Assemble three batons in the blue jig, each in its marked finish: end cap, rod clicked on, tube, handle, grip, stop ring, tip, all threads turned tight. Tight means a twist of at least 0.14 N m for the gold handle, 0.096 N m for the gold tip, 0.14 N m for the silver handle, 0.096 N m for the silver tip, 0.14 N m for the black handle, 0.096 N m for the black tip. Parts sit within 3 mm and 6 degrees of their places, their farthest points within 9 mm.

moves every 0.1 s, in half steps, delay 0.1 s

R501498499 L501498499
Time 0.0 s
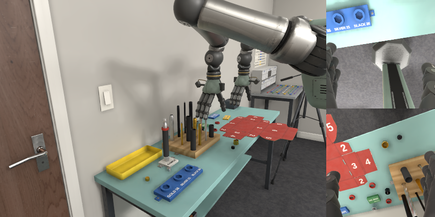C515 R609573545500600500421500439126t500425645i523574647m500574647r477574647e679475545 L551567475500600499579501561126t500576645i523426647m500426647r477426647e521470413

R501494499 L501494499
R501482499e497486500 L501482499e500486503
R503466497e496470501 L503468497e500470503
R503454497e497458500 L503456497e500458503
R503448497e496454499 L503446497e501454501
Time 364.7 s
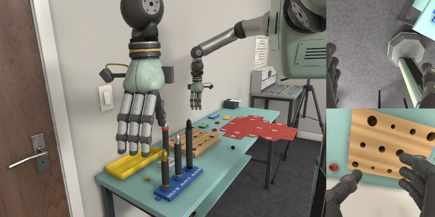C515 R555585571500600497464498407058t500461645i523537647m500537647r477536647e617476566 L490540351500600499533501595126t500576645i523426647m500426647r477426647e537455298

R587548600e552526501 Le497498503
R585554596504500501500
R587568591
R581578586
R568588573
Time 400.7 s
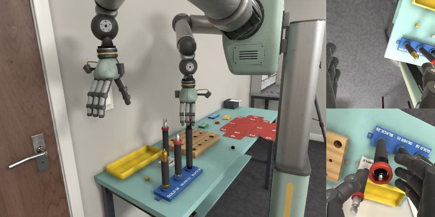C515 R524574473500600500478500402044t500469645i523529646m500530646r477530647e526467537 L458540412500600499548501588126t500576645i523426647m500426647r477426647e495455352

Rt500510500i500490500m500490500r500490500
Rt500512500i500489500m500489500r500489500
Rt500504498i500499499m500498499r500499499
R503500500t500512495i500498498m500493497r500497498
Rt500521490i500494497m500487495r500493496
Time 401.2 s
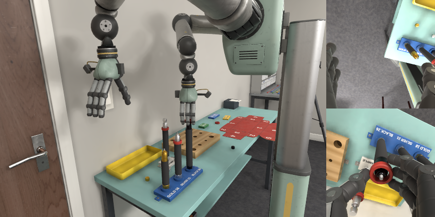C515 R524574473500600500478500402032t500476645i523520646m500526647r477519646e526467537 L458540412500600499548501588126t500576645i523426647m500426647r477426647e495455352

Rt500522490i500492497m500485495
Rt500521492i500492498m500480495r500491498
Rt500518493i500493498m500475493
R506500503499500501500
R506504506496500501500t500518493i500493498m500474492
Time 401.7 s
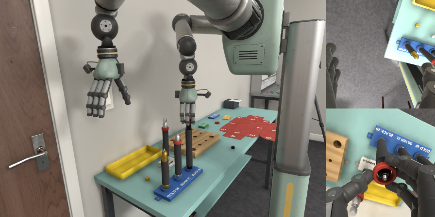C515 R524575472500600500478500402029t500481643i523515644m500528647r477512644e526467537 L458540412500600499548501588126t500576645i523426647m500426647r477426647e495455352

R504510504493500501500r500497499
R503516503490500501500
R503522503493500501500
R503524503496500501500
R504524501
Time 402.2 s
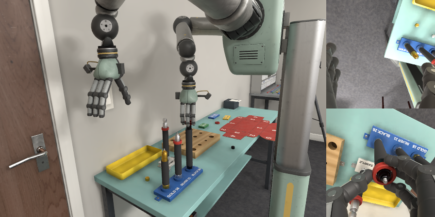C515 R525578473498600494478494403029t500481643i523514644m500528647r477511644e527470543 L458540412500600499548501588126t500576645i523426647m500426647r477426647e495455352

R504524501
R503524500
R504520501
R503516503
R501512501
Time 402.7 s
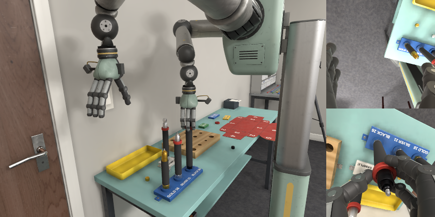C515 R525582473498600493478493403029t500481643i523514644m500528647r477511644e527474542 L458540412500600499548501588126t500576645i523426647m500426647r477426647e495455352

R503510500
hold
hold
hold
R501500501
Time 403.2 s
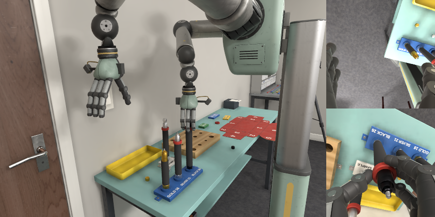C515 R524582473498600493478493403029t500481643i523514644m500528647r477511643e527474542 L458540412500600499548501588126t500576645i523426647m500426647r477426647e495455352

hold
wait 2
R503498500
Rt500518493m500474491r500499499
hold
hold
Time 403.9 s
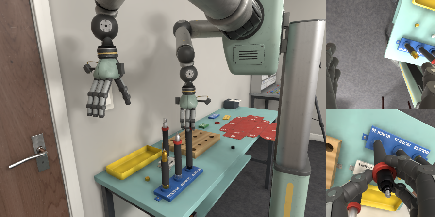C515 R524582473498600493478493403029t500481643i523514644m500528647r477511643e527474542 L458540412500600499548501588126t500576645i523426647m500426647r477426647e495455352

hold
R504506501t500509497i500497499m500486497r500499500
R506510500t500501500i500500501m500500501r500500501
R504510501t500499500i500501500m500501500r500501500
Ri500501500
Rt500499500i500501500m500500499r500502500
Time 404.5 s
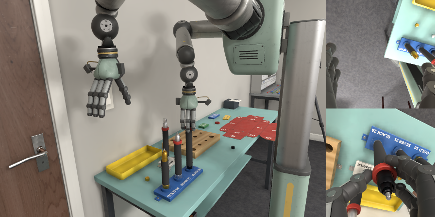C515 R524583473498600493478493403033t500479644i523515644m500530647r477511643e526474542 L458540412500600499548501588126t500576645i523426647m500426647r477426647e495455352

R504502501t500499500i500502500m500501500r500503501
Rt500495500i500506500m500505500r500508501
R506498500t500489500i500515501m500507499r500520502
R504488501t500488501i500520502m500507500r500525503
R503474500i500513502m500504500r500516502
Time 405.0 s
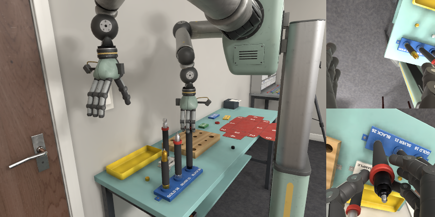C515 R525583473498600493478493403047t500471644i523528645m500536647r477527645e527474542 L458540412500600499548501588126t500576645i523426647m500426647r477426647e495455352

R503450500i500505501m500501500r500506501
R503426503m500498499
R507416507
R513418515503500500500m500497500e516436515
R519442530504500499500
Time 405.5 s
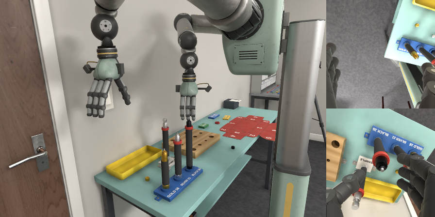C515 R526563475498600494478494403051t500466645i523533646m500535646r477533646e529461546 L458540412500600499548501588126t500576645i523426647m500426647r477426647e495455352

R526472545507500499500
R534498562507500499500m500499500
R540518573506500497500
R534536562504500499500
R524546541504500499500
